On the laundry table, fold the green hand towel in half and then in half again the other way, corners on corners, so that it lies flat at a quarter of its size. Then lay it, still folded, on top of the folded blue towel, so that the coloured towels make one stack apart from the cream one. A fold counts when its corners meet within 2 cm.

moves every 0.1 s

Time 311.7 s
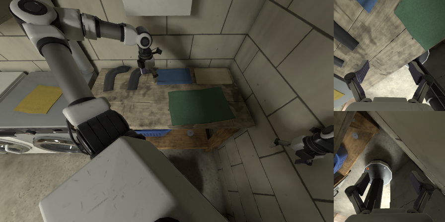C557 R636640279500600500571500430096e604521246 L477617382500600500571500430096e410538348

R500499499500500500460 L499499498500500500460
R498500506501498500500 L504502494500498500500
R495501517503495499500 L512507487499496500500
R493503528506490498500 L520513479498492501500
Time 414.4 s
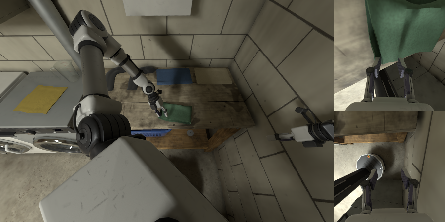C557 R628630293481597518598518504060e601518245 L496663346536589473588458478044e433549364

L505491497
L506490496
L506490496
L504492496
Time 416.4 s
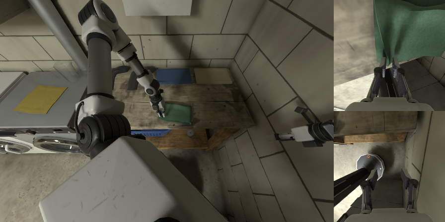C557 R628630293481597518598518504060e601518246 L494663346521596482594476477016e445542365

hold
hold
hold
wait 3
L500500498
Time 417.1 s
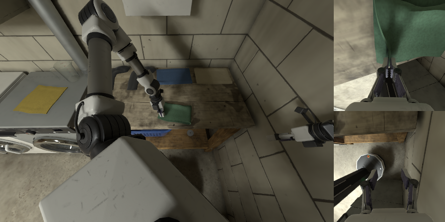C557 R628630293481597518598518504060e601518246 L494663346521596482594476477003e445542365

L501500497
hold
hold
L500500498
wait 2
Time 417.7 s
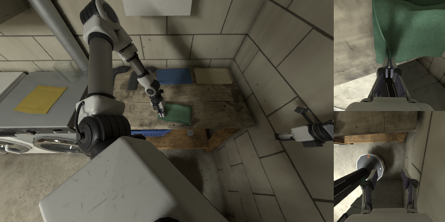C557 R628630293481597518598518504060e601518246 L495663346521596482594476477003e447542365

L496499500497503497500
L493498501493505493500
L490498502491505488500
L488499501491504487500
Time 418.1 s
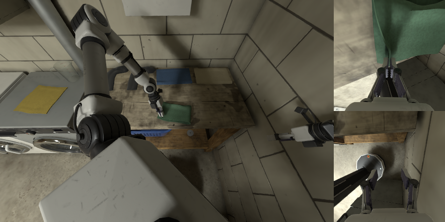C557 R628630294481596518598518504060e601518246 L493663347525594476592469475003e433547364

L488501501491503487500
L489502501492503488500
L491502501493503488500
L492502500495502490500
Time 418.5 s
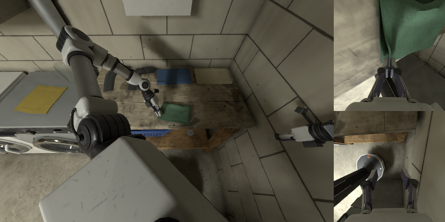C557 R628630293481596518598518504060e602518245 L489664348541584463583449476003e415560359

L494501499497501494500
hold
hold
hold
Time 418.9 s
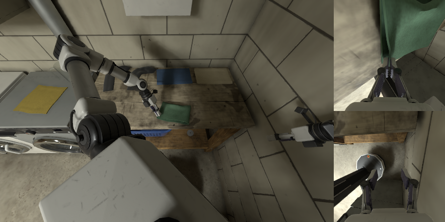C557 R628630293481597518598518504060e602518245 L488665349545580461580444477003e411564357

hold
hold
L498498499
L498497499
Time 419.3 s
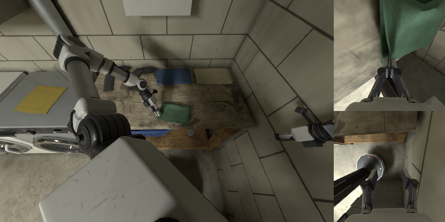C557 R628630294481597518598518504060e602518246 L488665349545580461580444477003e411564357

hold
L498498498
hold
hold
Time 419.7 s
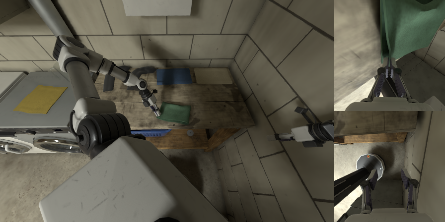C557 R628630293481597518598518504060e602518246 L488665349545580461580444477003e410565356

L501496497500500500511
L503495497500500500523
L503494497
L501495497500500500513
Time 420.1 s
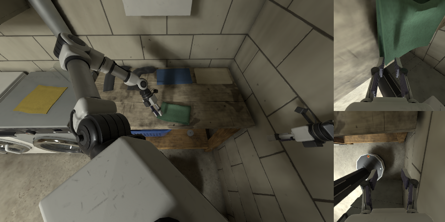C557 R628630293481597518598518504060e602518245 L489663349544580460580445477029e412563357

L498495498
L495495500501500500510
L495491503502501503500
L497488506502503507504
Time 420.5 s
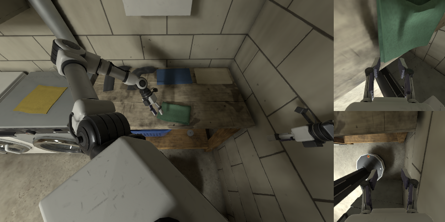C557 R628629293481597518598518504060e602518246 L488662350542582461581446476049e407566354

L500485511502504510500
L503486515503504510500
L503491511
L501495504501501502500
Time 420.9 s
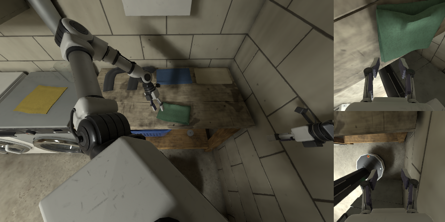C557 R628630293481596518598518504060e601518245 L488658355532587462585456471050e418553359

L498498499
hold
hold
L505500499504499503516
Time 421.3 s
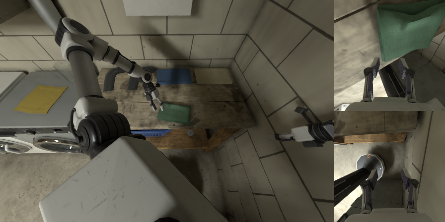C557 R628630293481597518598518504060e602518245 L489658355532587462585456471050e420553360

L511503500508497506532
L515506501511496508500
L516509502512495509520
L514512504513495509500
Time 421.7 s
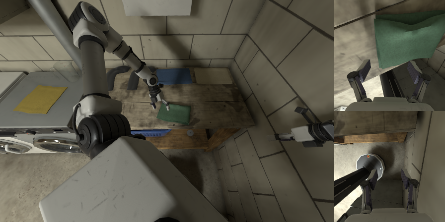C557 R628630294481597518598518504060e601518246 L494661356523594476591470470092e436544363

L512514505514495509500
L509515505513496508500
L507515505512496507500
L504514503
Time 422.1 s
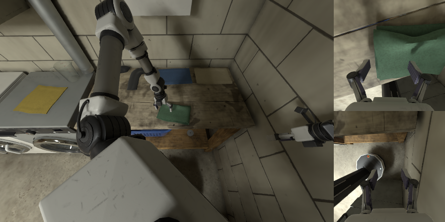C557 R628630293482597518598518504060e601518246 L498667359514599493595485471092e459540365

L502513501
L500510499501499500500
L499507499
L500504498
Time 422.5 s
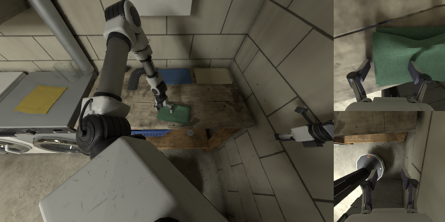C558 R628630293481597518598518504060e601518245 L498671359513599494595486472092e465543366

L500503498
hold
hold
hold
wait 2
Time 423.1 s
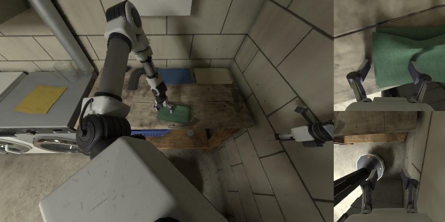C557 R628630293481597518598518504060e601518246 L498672359513599494595485472092e466543366

L501501498
hold
L501500498
hold
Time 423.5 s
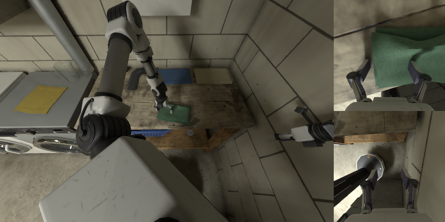C557 R628630294481597518598518504060e601518246 L498672359513599494595485472092e467543367

hold
hold
L501499498
L503498498500501499494
L504498498
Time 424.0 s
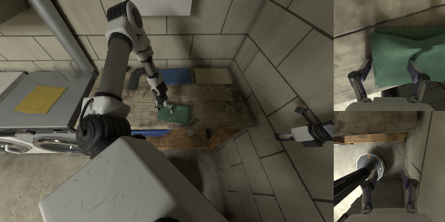C557 R628630293481597518598518504060e601518246 L499672359514599494595485472086e467543366

L503498498500500498491
L503498498
L503498497499500498493
L503498498
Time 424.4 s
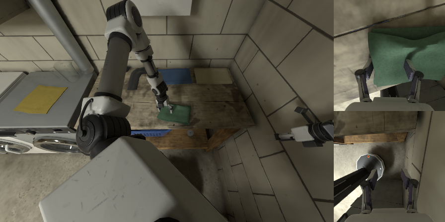C557 R628630294481597518598518504060e601518246 L500671359516598493594482472074e467542366

L503498498500500498494
L502499498500500499500
hold
L500500498
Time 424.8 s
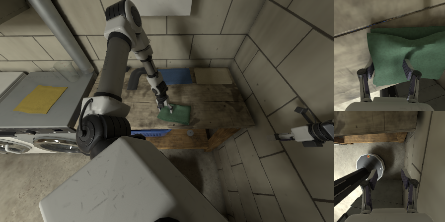C557 R628630294481597518598518504060e601518246 L501670359518598493594481472069e466542366

hold
hold
L500497498500499497500
L501493498499498494500
L502490498498498492500
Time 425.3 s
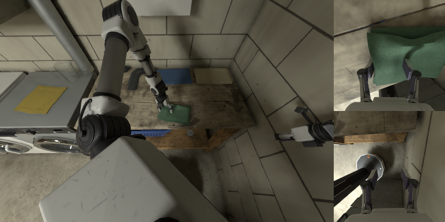C557 R628630293481596518598518504060e601518246 L501669358521597492594478473069e462542366

L502487498497500491500
L503485497496500489500
L505483496496500488500
L506481496495500487500
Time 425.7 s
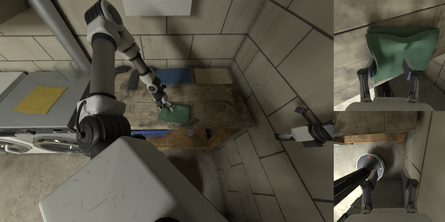C557 R628630293481596518598518504060e601518245 L502664358534593488590464475069e447543366

L507479496495501486500
L506483496496501489500
L503490495498501494500
hold
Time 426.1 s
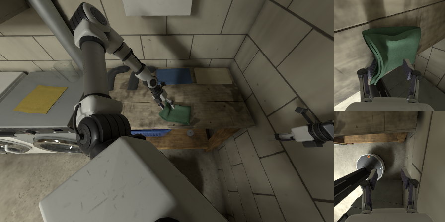C557 R628630293481597518598518504060e602518245 L505658358546587483584451476069e437545364

hold
hold
hold
L497498497500500499500
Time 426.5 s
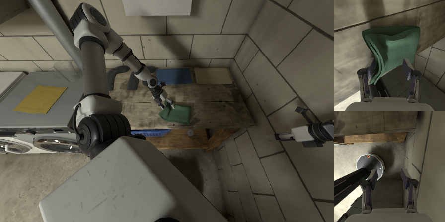C557 R628630293481596518598518504060e601518245 L505658358547587483584451476069e436545364

L497501497500500498500
L496503497500500497489
L495505498499500496500
L495505498499501495478
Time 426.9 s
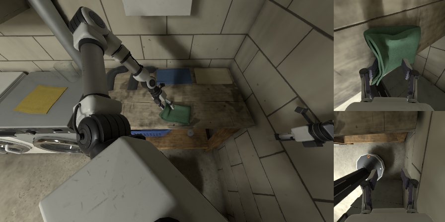C557 R628630293481597518598518504060e601518245 L504659358549585483582448477063e434548364

L495506499498501495500
L495505499499500496500
L497502499499500497500
hold
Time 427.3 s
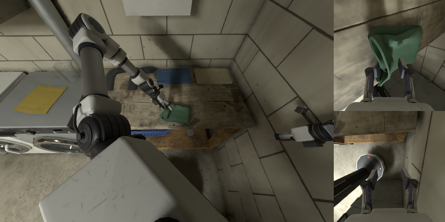C558 R628630293481597518598518504060e601518245 L503662358554582481579442478046e431552364

hold
hold
hold
hold
L497494499500499499500
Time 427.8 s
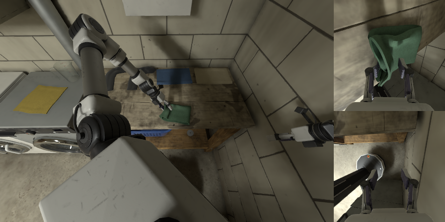C557 R628630293481597518598518504060e601518245 L503663358555581480578442477046e431552364

L496490500
L495487500500499498500
L493487500500500498500
L492488499500500497500
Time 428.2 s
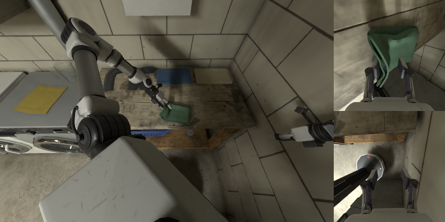C557 R628630293481596518598518504060e601518245 L502659358557580480577440478046e422554361

L493490500
L495493499
hold
hold
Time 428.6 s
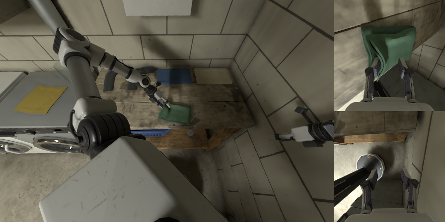C557 R628630293481597518598518504060e602518246 L501657359558579481576439478046e414559358

hold
hold
hold
L495500498500501502506
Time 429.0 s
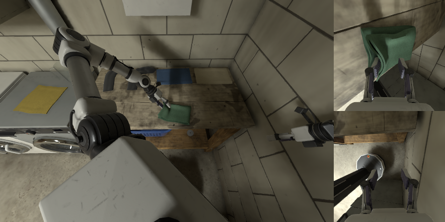C557 R628630293481597518598518504060e601518245 L500657359558579480576439478046e414559358

L493502499499501505514
L492505499499502507500
L492506500500502508506
L492508500501501508500
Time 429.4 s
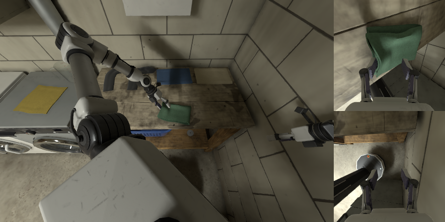C557 R628630293481597518598518504060e602518246 L499659359553582479579443478063e419556360

L491509500502500508500
L491511499502500507500
L493512499502500506500
L496512498502500505500
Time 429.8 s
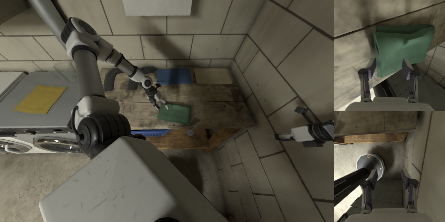C557 R628630293481597518598518504060e602518246 L495664360544588480585453476066e425553362

L498510499
L499505498501500502500
L499501498
hold
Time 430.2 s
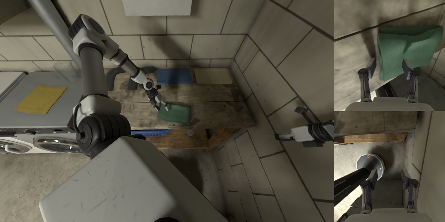C558 R628630293481597518598518504060e601518245 L495667360541589481586456475066e431552364

hold
hold
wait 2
L498496498
hold
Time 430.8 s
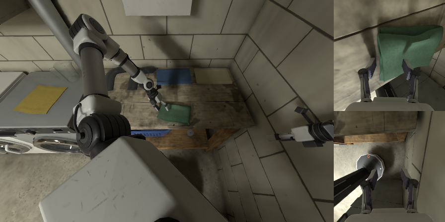C557 R628630293481597518598518504060e601518245 L495667360541589481586456476066e431552364

hold
hold
hold
L503501496502500505512
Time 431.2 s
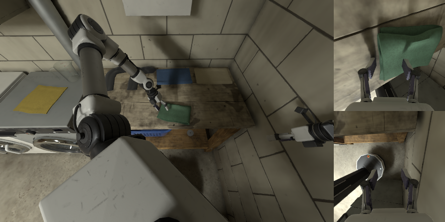C557 R628630293481597518598518504060e601518245 L495667360540590481586456476066e430552364

L506503495505499510517
L509505494506499514500
L509506494507499514500
L507507495507500513500
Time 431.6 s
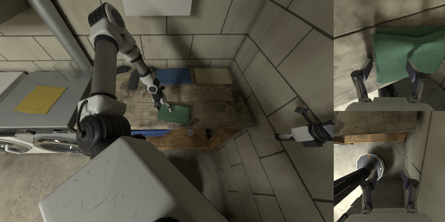C557 R628630293481597518598518504060e601518245 L498669359524596489593474473083e450545367

L505506495506500511500
L503503496504500507500
L502500497502500502495
L502498498500500499500
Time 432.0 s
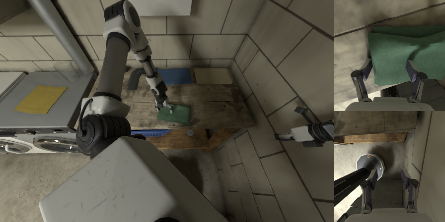C557 R628630293481597518598518504060e601518246 L499671358516598493594482472081e465543366

L503497498499500498490
L503498498500500498500
L503498498500500498500
hold
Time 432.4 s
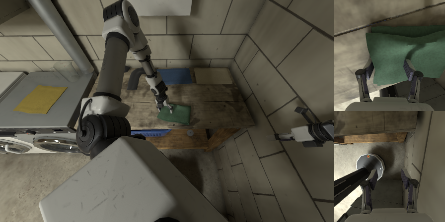C557 R628630293481597518598518504060e601518246 L500670358519598493594480472073e464543366

hold
hold
L500499498500500500495
hold
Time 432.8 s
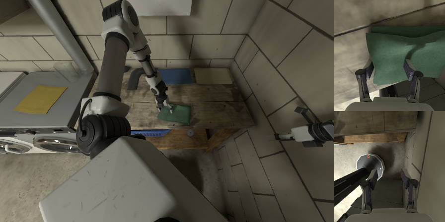C557 R628630293481597518598518504060e601518246 L500670358519598492594480472071e464542366

hold
L500500498
L500500498500500500497
hold
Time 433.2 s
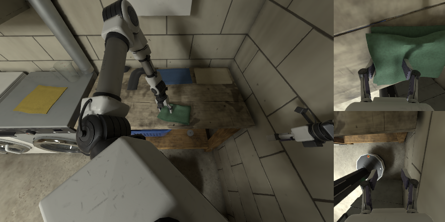C557 R628630294481597518598518504060e601518246 L501670358519598492594479472066e463542366

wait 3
L500500498
L501501498
L501502498
hold
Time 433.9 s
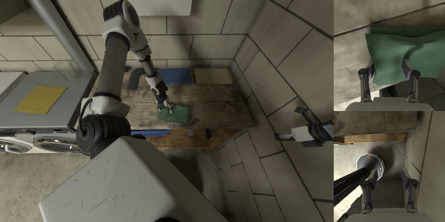C557 R628630294481597518598518504060e601518246 L501670358519598492594479472066e464543366

hold
hold
L500498499500499498500
L501495499499498495500
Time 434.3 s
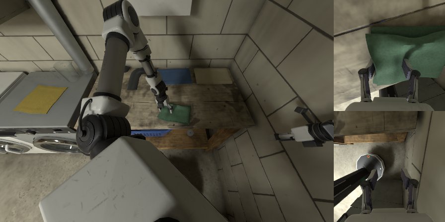C557 R628630294481596518598518504060e601518246 L501670358520598492594478473066e464543366

L502491499498499492500
L503488498497499491500
L504484497497500491500
L506482496497500491500
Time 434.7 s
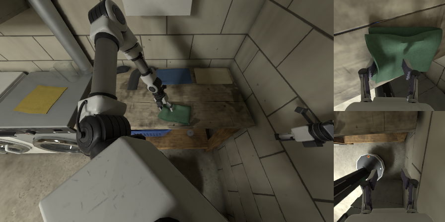C558 R628630293481596518598518504060e601518245 L502665358531594489591467475066e452543366

L508482496497500492500
L508484495498500494500
L506490495499501496500
hold
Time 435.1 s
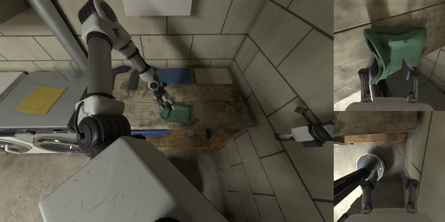C557 R628630293481596518598518504060e601518246 L505660358538591487588460475066e446541365

hold
hold
hold
hold
hold
